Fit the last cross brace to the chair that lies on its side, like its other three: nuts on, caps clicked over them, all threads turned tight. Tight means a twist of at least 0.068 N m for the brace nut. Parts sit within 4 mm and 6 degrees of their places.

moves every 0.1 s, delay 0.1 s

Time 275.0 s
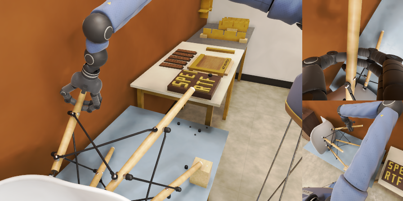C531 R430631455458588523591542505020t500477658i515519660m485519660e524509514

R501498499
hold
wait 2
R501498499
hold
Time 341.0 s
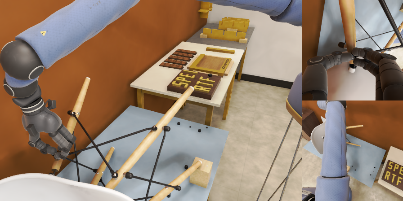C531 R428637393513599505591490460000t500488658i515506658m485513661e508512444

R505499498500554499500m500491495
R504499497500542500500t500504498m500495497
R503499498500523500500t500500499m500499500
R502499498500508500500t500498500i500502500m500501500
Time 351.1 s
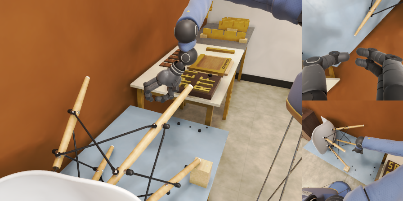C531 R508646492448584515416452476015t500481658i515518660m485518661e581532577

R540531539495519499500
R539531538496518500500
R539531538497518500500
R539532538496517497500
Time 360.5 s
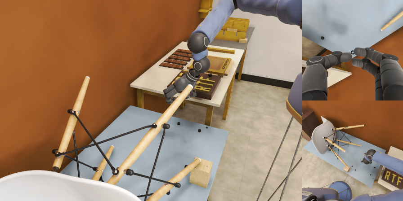C531 R526659513453585523421471446001t500487658i515512661m485508659e607547587

R471465464511471495500e467492489
R474470467511473495500e469492489
R475470467511473497500e471490488
R475470465511473497500e469489487
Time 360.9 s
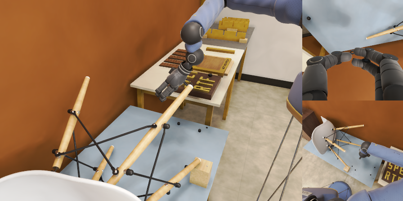C531 R513645499451585517448487416001t500486659i515511660m485508659e591543582

R476471465512473498500
R476470464512473499500
R477473464512473499500
R478474464512474499500
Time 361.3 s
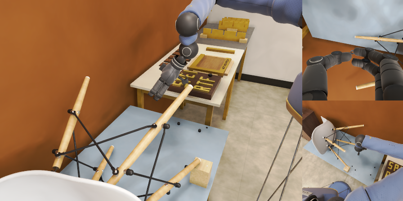C531 R503634484447584512485504401001t500486659i515511660m485508659e577539575

R479475463512474499500e472489483
R479476461512474500500e473487482
R479476460512473500500e475486482
R481476459512473500500e475490481
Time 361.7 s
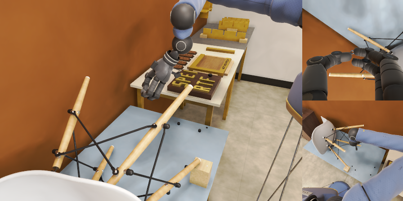C531 R492623466445583505528524407001t500486659i515511660m485508659e563533566

R481476458512473500500t500504498i500496498e474489478
R482477456512474501500e474487477
R483479454512474501500e474473473
R483479451512473501500e476458470
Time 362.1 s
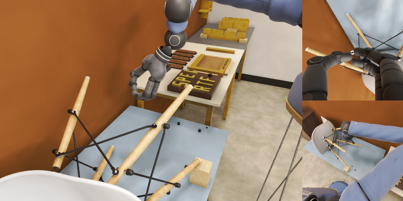C531 R485615450444583500556538426001t500487659i515512660m485508659e550524554

R484479449512473501500e477463469
R486480447511474500500e477479470
R486482445511474497500e474486465
R488485445511475493500e473486461
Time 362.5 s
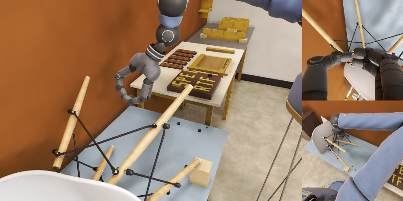C531 R478608428446584493579547461001t500487659i515512660m485508659e538511537

R490487444510476489500e474476453
R492490443509478486500e475468444
R494492441509479483500e474472438
R497497441509480481500e472485433
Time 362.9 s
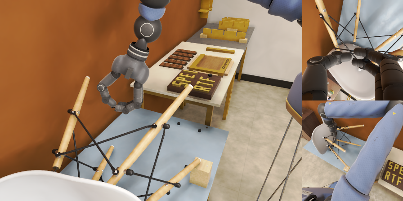C531 R474604404467594491595532496001t500487659i515512660m485508659e526499513

R499502442508482482500
R502508442507485483500
R506516443506492485500
R508523448505498488500e481511432
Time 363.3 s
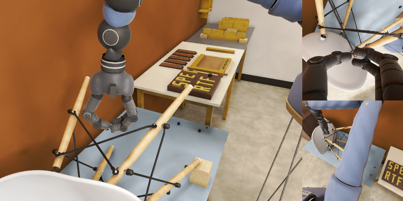C531 R475608380494600497598507518001t500487659i515512660m485508659e515499482

R509528461503500493500e490501446
R508528474501500497500e497493461
R505524488e500493478
R503516496e499500490
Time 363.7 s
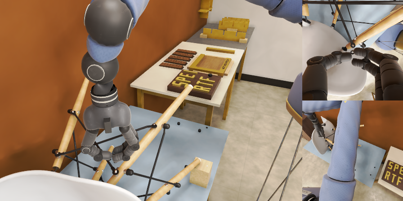C531 R478620368501600501598499518001t500487659i515512660m485508659e512497464

R502508500
hold
hold
R501499498
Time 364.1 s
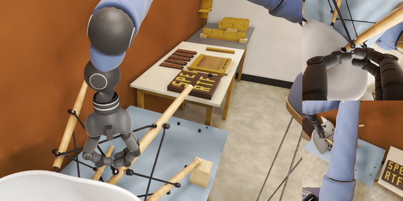C531 R478622368501600500598499518001t500487659i515512660m485508659e512497464

R501501499
R502509501
R502516502
R502519502500501501500
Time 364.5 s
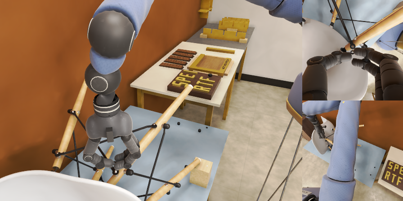C531 R478627369501600500598499518001t500487659i515512660m485508659e511500464

R501516501t500504497i500496499
R502509500
hold
hold
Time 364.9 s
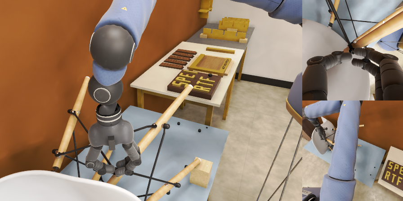C531 R478631369500600500598500517000t500488658i515512662m485508659e511503464

hold
R500499498501500498500
R499499498502500494500
R499499498502500494500
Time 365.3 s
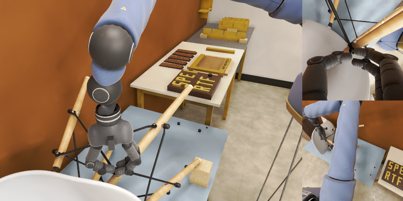C531 R478631369504600501598496517000t500488658i515513662m485508659e510503462

R500500499502500497500
hold
R502498499500500500500
hold
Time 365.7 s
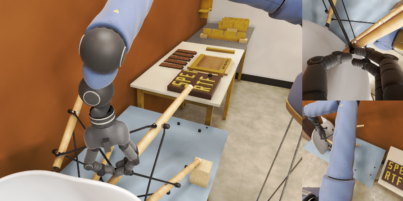C531 R478631369507600502598493517000t500488658i515513662m485508659e510504461

hold
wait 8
R501497499
hold
hold
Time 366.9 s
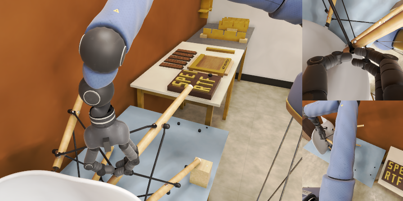C531 R478631369507600502598493517000t500489658i515512662m485508659e510504461

R501499499t500501500m500499500
Ri500497498
Ri500498499
Rt500501500m500499500
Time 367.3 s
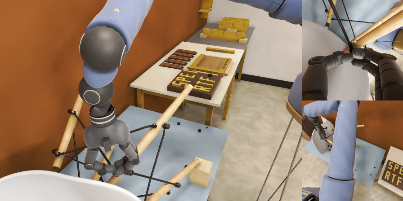C531 R478631369507600502598493517000t500491657i515507659m485508659e510504461

hold
Ri500499500m500499500
hold
R501499499t500497501i500503501m500503501
Rt500492501i500508501m500508501
Rt500490501i500511501m500511501
hold
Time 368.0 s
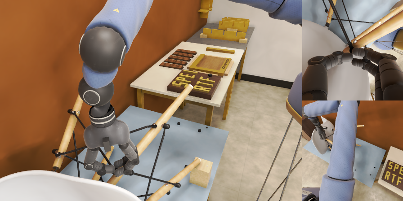C531 R478631369507600502598493517003t500486658i515511660m485512660e510504461

hold
hold
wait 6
R502499499
hold
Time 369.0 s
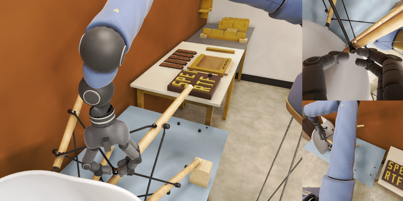C531 R478631369507600502598493517015t500481658i515518660m485518660e510504461

hold
R501499500
R502499501t500503500i500497500m500497500
R502499501501500500500t500502499i500498499m500498499
Rt500503500i500497500m500497500
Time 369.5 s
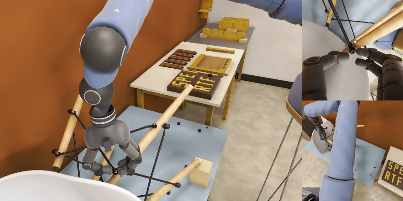C531 R478631369507600502598493517012t500482658i515517660m485517660e510504461

Rt500501500i500499500m500499500
Rt500501501i500499500m500499500
Rt500501500i500499500m500499500
Rt500499500i500500501m500500501
Rt500500501i500499500m500499500
Rt500500501
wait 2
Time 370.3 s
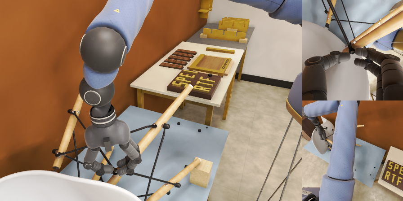C531 R478631369507600503598493517008t500484659i515514660m485515660e510504461

R501499502500478502500
R501499504500457504500
R500498505499447504500e507477494
R499498504499446504500
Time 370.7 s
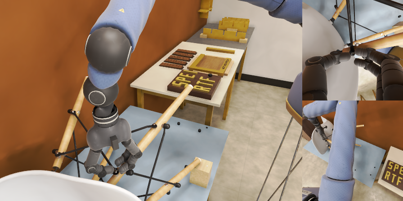C531 R477631371500600504573497569008t500484659i515514660m485515660e512497459

R497498503498446503500
R496498501498447503500
R497499500499462502500
R499498499499482501500
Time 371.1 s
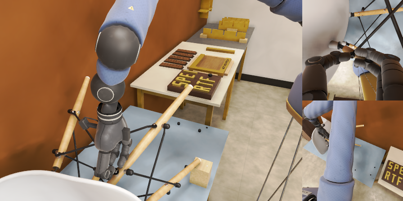C531 R476631372495600501520500598008t500484659i515514660m485514660e515490459

hold
hold
R501499498500496500500t500502499i500498500m500498500e500499496
R500499497500492500500t500505499i500495500m500495500
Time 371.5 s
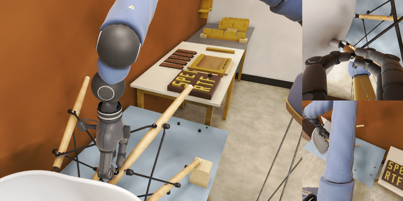C531 R476631372495600500514500599007t500484659i515514660m485514660e515489459

Rt500505500i500495500
R501499499500504500500t500504500i500495500m500495500
R502499501500523500500t500500499i500500499m500498498
R502499502500541500500t500502497i500499498m500496497
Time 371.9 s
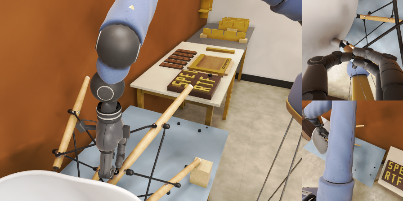C531 R476631372495600501530500595001t500487659i515509659m485512661e515490460

R503499502501550500500t500505496i500497498m500494496e493519504
R503499501501552500500t500507496i500496498
R504499500501551500500m500493497
R504499500500551500500t500507496i500498499m500492496e494520504
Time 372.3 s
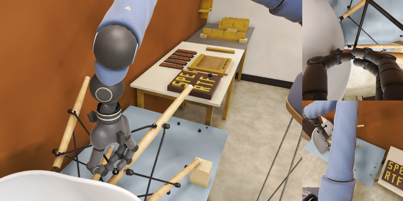C531 R476631373497600504582500557000t500488658i515506658m485512661e512498462

R504499500500552500500e495518505
R504499499501553500500t500503499i500498500m500494498
R504499498501552500500i500497500m500495498
R504499497500551500500t500503499
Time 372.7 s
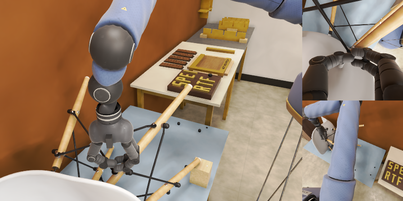C531 R478631373501600505599500486000t500493656i515505658m485506658e510505464

R504499498500552500500i500497499m500497499e496520507
R505499497500552500500t500504499i500497499m500497499e496519504
R504499497501552500500t500503499e496520504
R503499496500551500500t500500501i500500501m500500501e497519507
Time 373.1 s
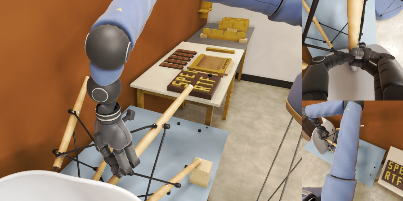C531 R479631372504600503562500422000t500493657i515505658m485506659e508513468

R502499496500550500500t500499501
R502499496500550499500
R502499495500550499500
R501500496500550500500e498519506
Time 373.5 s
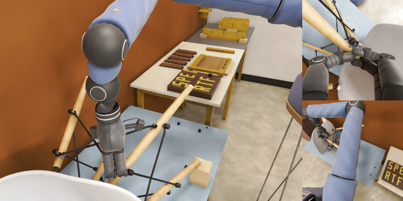C531 R480631371505600499494500400000t500492658i515506659m485506660e508521471

R500499496500549500500e499514506
R500499496500549500500
R500499496500549500500
R499499497500549500500
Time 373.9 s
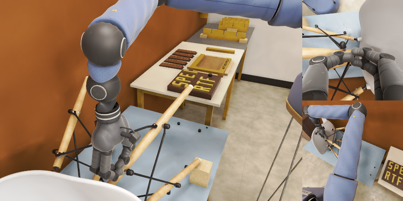C531 R479631369503600496424500435000t500492658i515506659m485506660e507527474

R499499498500538500500t500499500i500501500m500501500e500507504
R500499498500519500500t500496501i500504501m500504500
R501499498500505500500t500493501i500508501m500508501e500495497
R502499499500501500500t500493501i500508501m500508501
